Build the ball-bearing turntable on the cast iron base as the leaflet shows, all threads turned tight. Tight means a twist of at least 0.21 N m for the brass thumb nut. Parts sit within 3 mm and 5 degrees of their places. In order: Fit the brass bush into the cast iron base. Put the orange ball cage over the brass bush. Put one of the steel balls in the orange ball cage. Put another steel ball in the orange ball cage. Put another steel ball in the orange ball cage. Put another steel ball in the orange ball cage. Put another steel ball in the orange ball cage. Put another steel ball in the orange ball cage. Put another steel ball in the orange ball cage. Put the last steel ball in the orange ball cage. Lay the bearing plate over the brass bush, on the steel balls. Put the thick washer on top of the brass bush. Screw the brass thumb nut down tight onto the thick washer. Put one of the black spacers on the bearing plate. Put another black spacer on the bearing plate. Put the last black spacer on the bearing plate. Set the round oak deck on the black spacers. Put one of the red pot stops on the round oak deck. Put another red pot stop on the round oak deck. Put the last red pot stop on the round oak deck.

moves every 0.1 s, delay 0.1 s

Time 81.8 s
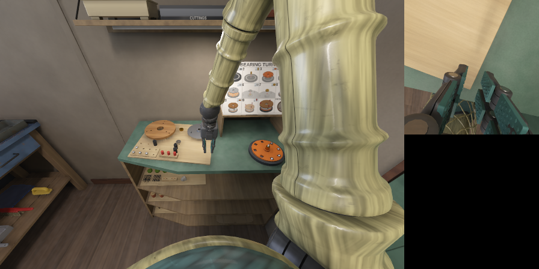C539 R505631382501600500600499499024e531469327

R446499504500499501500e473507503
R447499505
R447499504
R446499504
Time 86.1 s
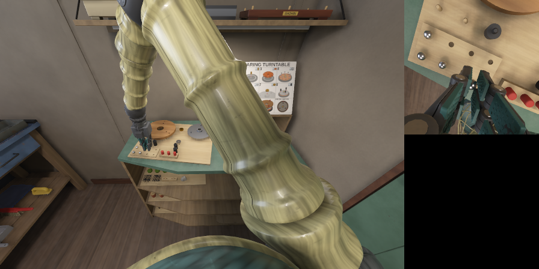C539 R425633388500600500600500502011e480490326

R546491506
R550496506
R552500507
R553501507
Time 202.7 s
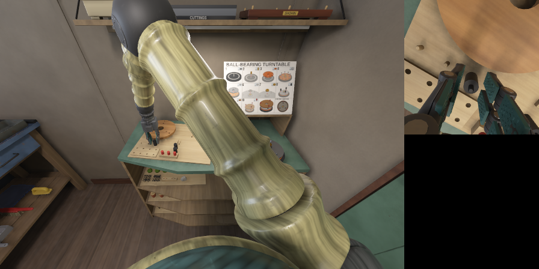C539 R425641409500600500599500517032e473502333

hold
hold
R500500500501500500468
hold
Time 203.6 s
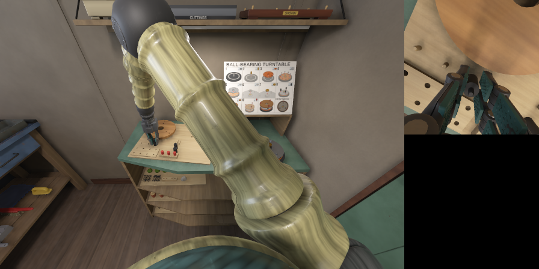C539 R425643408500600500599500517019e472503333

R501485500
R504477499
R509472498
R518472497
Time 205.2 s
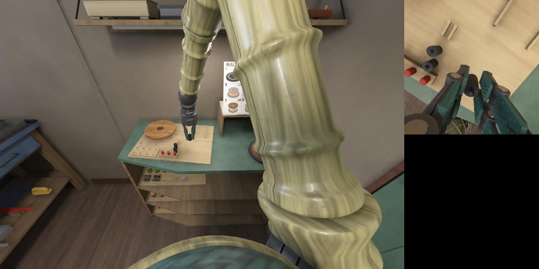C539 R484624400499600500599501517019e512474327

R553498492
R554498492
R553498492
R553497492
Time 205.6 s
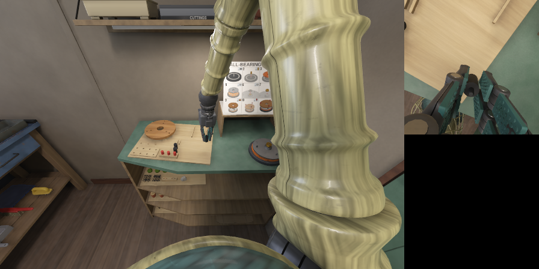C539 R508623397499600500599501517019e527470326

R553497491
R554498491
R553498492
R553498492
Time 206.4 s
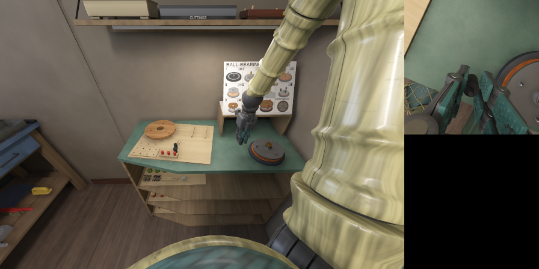C539 R555621390499600500599501517019e559465321

R553498492
R553497493
R552498493
R549499493e521502494
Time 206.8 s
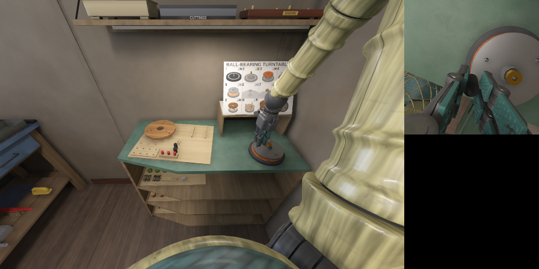C539 R578620386499600500599501517019e574465316

R544501494e506501500
R536503495e497502505
R527504496500500498500e496503507
R518506497e499503508
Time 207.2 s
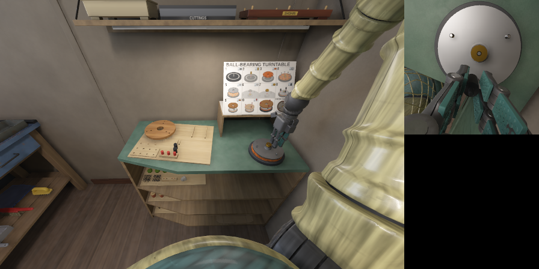C539 R597621383499600500599501517019e580467315

R511507499e503504507
R505505500e502503504
hold
hold
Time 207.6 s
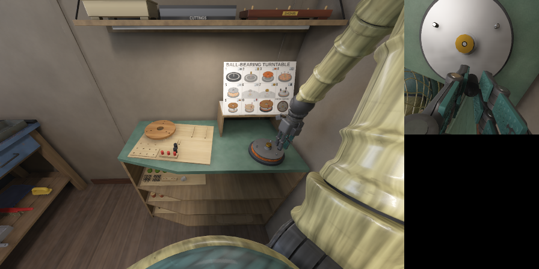C539 R603624383500600500599500517019e581468317

hold
hold
hold
R500500500
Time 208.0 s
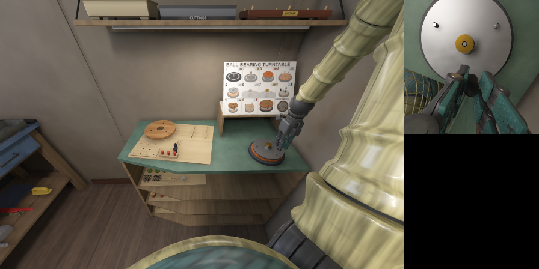C539 R603624383500600500599500517019e581468318

hold
R499500500
hold
hold
R500499500
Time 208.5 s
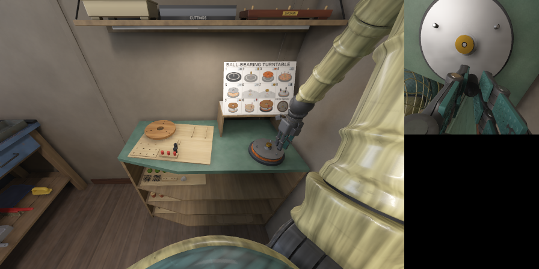C539 R603624383500600500599500517019e581468318

R499502498
R497507496
R495510494
R495510494
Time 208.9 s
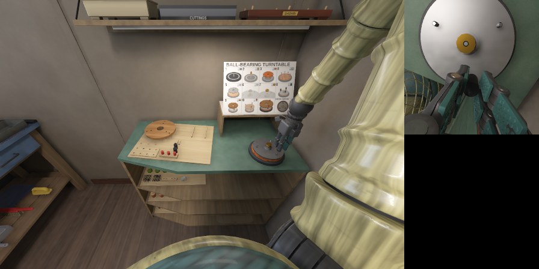C539 R602626382500600500599500517019e581469318

R497509495
R499507497
R500506500
R499506500
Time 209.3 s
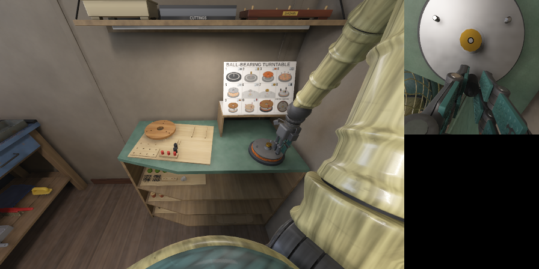C539 R601630380500600500599500517019e581470321

R499506500
R500506500
R500504500
hold
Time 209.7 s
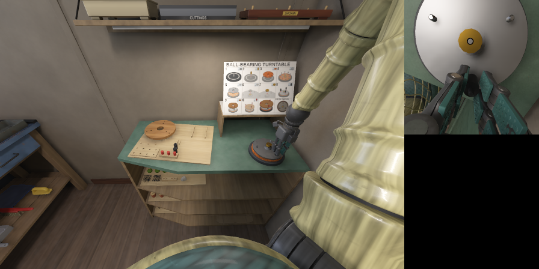C539 R601633381500600500599500517019e582472323

hold
hold
hold
R500500499500500500511
hold
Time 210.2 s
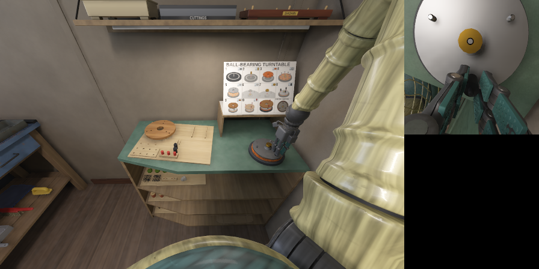C539 R601633381500600500599500517019e582472323

hold
hold
R499499500
hold
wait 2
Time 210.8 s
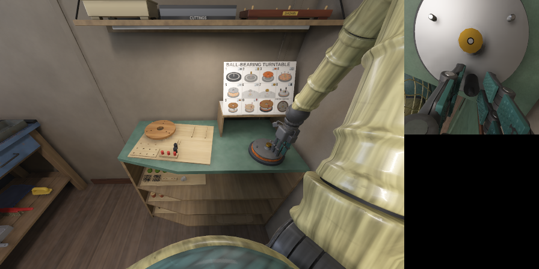C539 R601633380500600500599500517030e582472323

R500493500
R500486500
R499481500
R498479499
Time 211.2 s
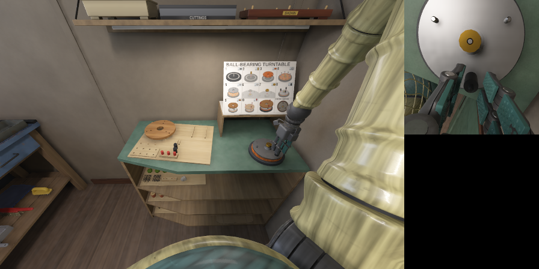C539 R601629380500600500599500517030e581470321

R495480500
R490483502
R481486504
R471490505
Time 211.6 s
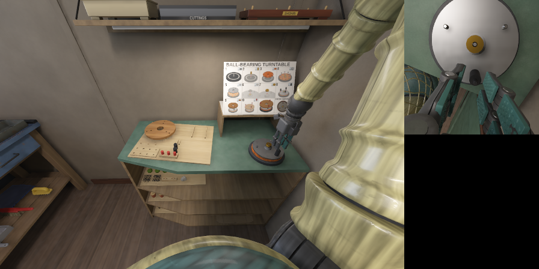C539 R598621381500600500599500517030e578466315

R460494507
R452498508
R448501509
R447502509
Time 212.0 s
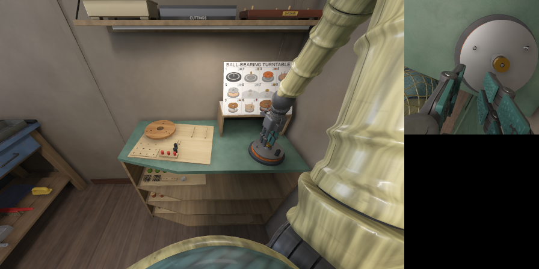C539 R580620384501600500599499517030e566464316

R447503508
R447503509
R446503509
R446503509
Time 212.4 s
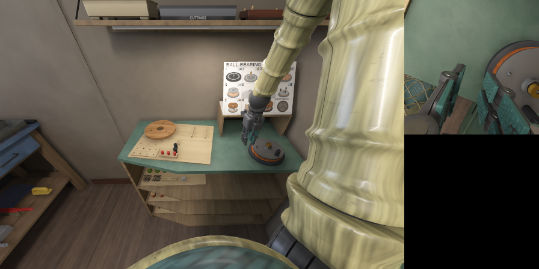C539 R557621388501600500599499517030e551464320

R446503509
R446503509
R447503510
R447503510
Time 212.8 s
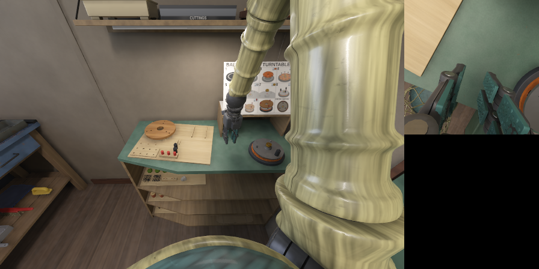C539 R533623392501600500599499517030e535466323

R446503510
R446503510
R446503509
R447503509
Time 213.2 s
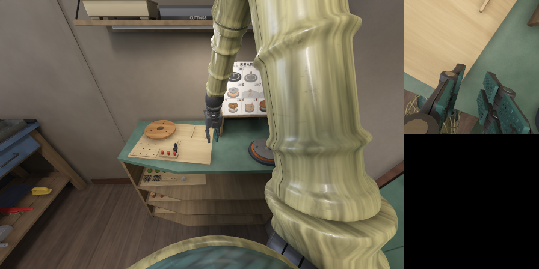C539 R510624396501600500599499517030e520470324

R447503510
R447503510
R447503510
R448503509
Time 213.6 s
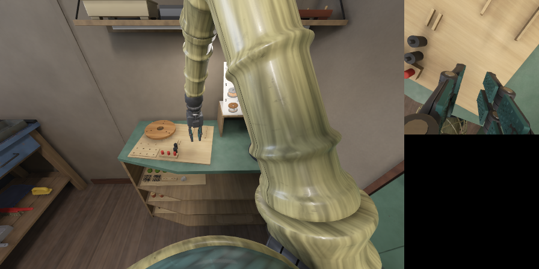C539 R487626400501600500599499517030e505475325

R452504508e471515501
R457505508e474515502
R465507506e480513504
R473508505e485512504
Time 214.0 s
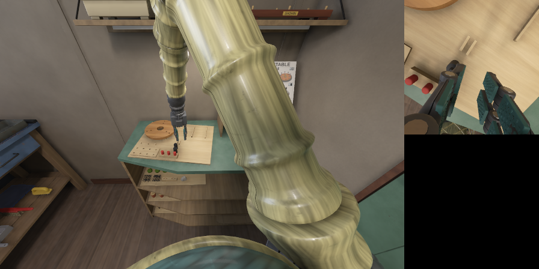C539 R466628403501600500599499517030e492482325

R482509503500500501500e490510505
R489509502e494507505
R495506501e498504504
Re500501501
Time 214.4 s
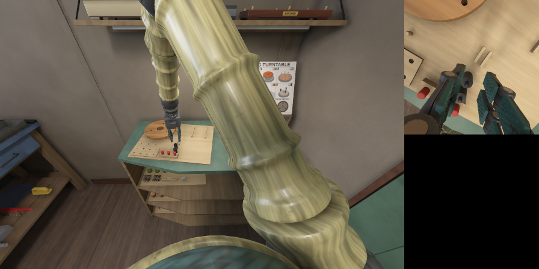C539 R459632404500600500599500517030e487486327

hold
hold
hold
hold
R499506499
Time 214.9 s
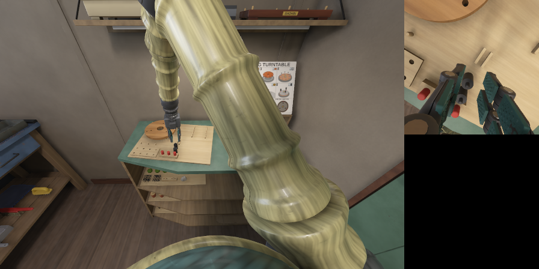C539 R459632405500600500599500517030e486487327

R498513499
R498518499
R499519500
R500516500
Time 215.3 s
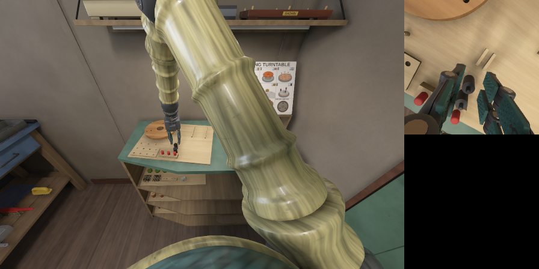C539 R459637404500600500599500517030e485489330

R500511500
R500506499
hold
hold
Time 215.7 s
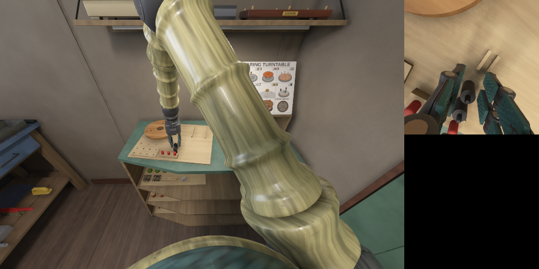C539 R459643404500600500599500517030e484492332

R500499500500500500470
hold
hold
hold
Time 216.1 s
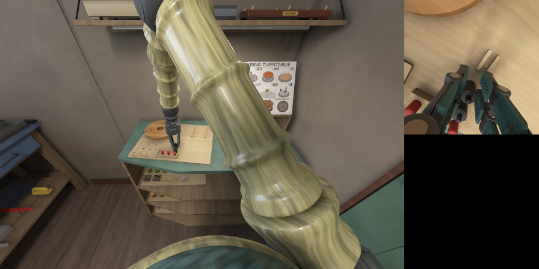C539 R459642404500600500599500517020e484492332

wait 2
R500493500
R501486500
R505482499
R510482499
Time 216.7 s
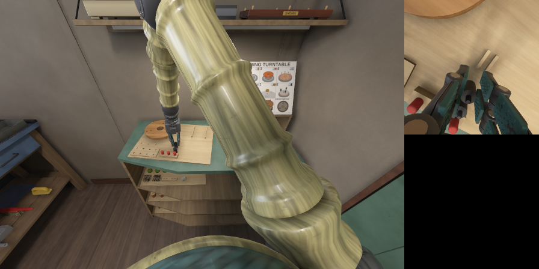C539 R459639404500600500599500517020e485490331

R520484499
R530487498
R541489497
R549491497
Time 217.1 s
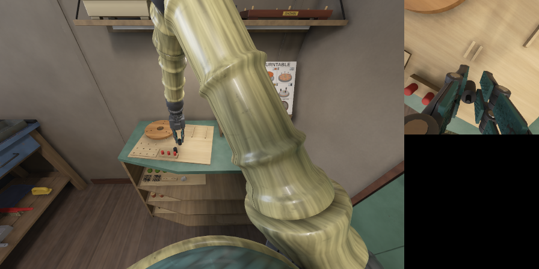C539 R467633404500600500599500517020e492484329

R553493498
R554495497
R554495498
R555495499e530490501
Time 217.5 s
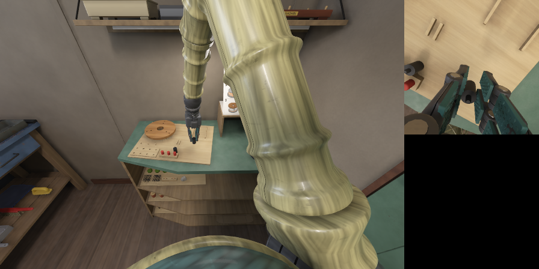C539 R490629403499600500599501517020e507478330

R555495499
R554496499
R554495501
R555495502
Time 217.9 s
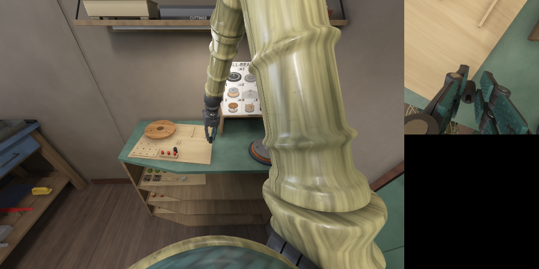C539 R513627403499600500599501517020e522474331

R555495502
R555495503
R554495503
R554495504
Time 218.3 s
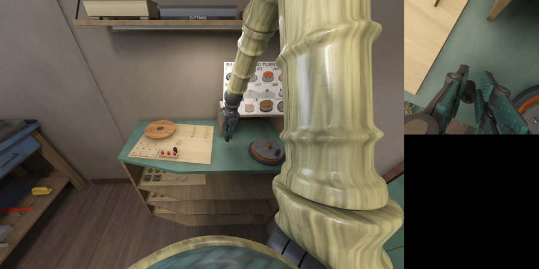C539 R538625404499600500598501517020e538472332

R554496505
R554496506
R554495506
R554495507
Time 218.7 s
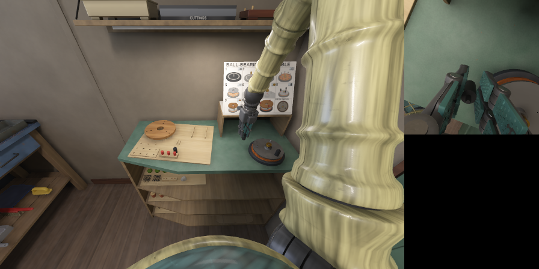C539 R562623406499600500599501517020e554472332

R554495507
R553496508
R549497507
R544499507
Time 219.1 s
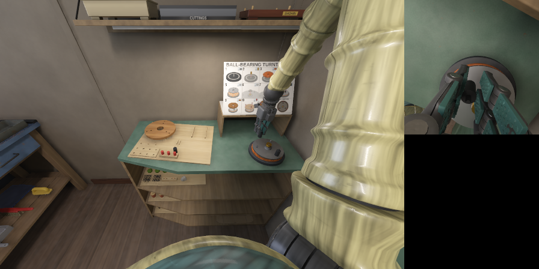C539 R585622410499600500599501517020e569474332

R535501506
R527503504
R518506502
R511507501
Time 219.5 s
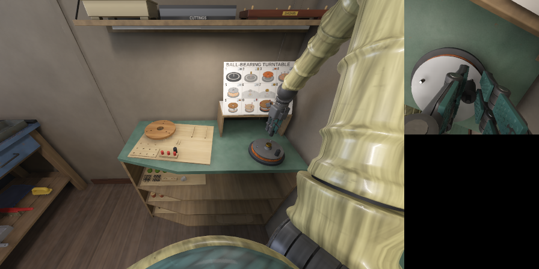C539 R601622412499600499599501517020e579478333

R504504501
R500501500
hold
hold
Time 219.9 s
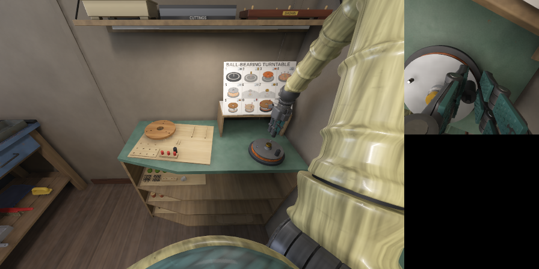C539 R604624413500600500599500517020e581479334

hold
hold
R497505497
R494509495
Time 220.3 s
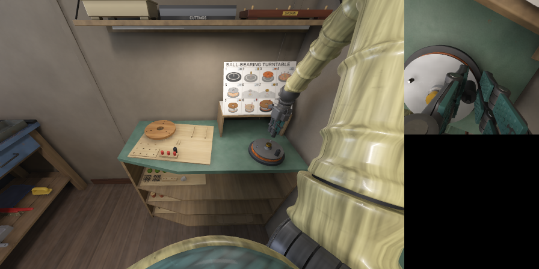C539 R604625413500600500599500517020e581479334

R494511495
R495509495
R497508496
R499507499
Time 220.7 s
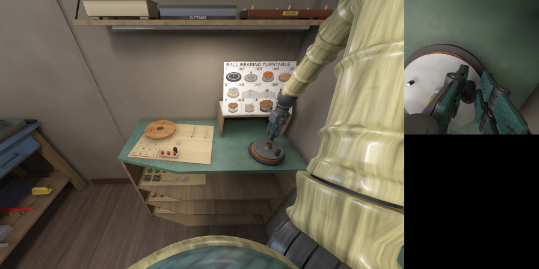C539 R602629411500600500599500517020e581480336

R499506500
R499505500
R500505499
R500505499
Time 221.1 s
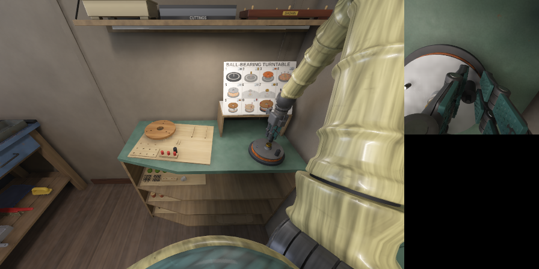C539 R602632411500600500599500517020e581482337

hold
hold
hold
R500501500501500500510
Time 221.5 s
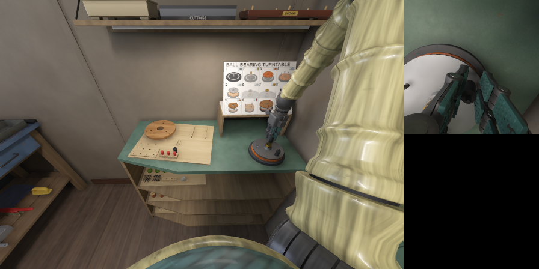C539 R602633411500600500599500517020e581482338

hold
hold
hold
R499499499
